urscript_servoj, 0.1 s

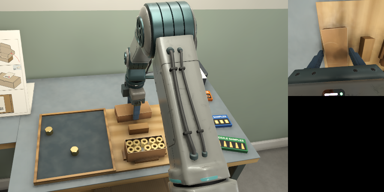R joints -1 51 -5 86 5 43 82, 643 -24 840, 0 0 -100, -100 -3 0, 72. Torso joints 534. Base. Camera -36 171 1509, 72 -25 -65, -25 -96 9
servoj([-0.0112, 0.8908, -0.0794, 1.5064, 0.0871, 0.7502, 1.4370])
rq_move(87)
set_torso([0.534])
set_base([0.000, 0.000, 0.0000])

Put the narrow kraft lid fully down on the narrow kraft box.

servoj([-0.0039, 0.8891, -0.0729, 1.5103, 0.0916, 0.7439, 1.4303])
rq_move(127)
set_base([0.000, 0.000, -0.0003])
